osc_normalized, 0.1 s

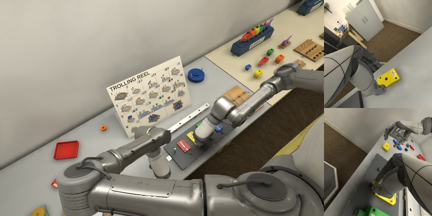R 384 8 47, 0 -1 -100, 0 100 -1, 0, tips 17 38 134, 17 61 135, 7 49 68, -11 47 60. L 376 279 58, -1 -1 -100, 100 -9 0, 49, tips 13 -18 134, 25 -84 135, 7 -83 135, -11 -43 71. Base. Camera 157 421 952, 47 -35 -81, -60 -80 -1

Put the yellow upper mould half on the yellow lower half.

[0.000, 0.000, 0.000, 0.000, 0.000, 0.000, 1.00, 0.000, 0.000, 0.000, 0.000, 0.000, 0.000, 0.000, 0.000, 0.000, 0.000, 0.000, 0.000, -0.003, 0.001, -0.013, 0.000, 0.000, 0.000, 0.05, 0.000, 0.000, 0.000, 0.000, 0.000, 0.000, 0.000, 0.000, 0.000, 0.000, 0.000, 0.000, 0.000, 0.000, 0.000]
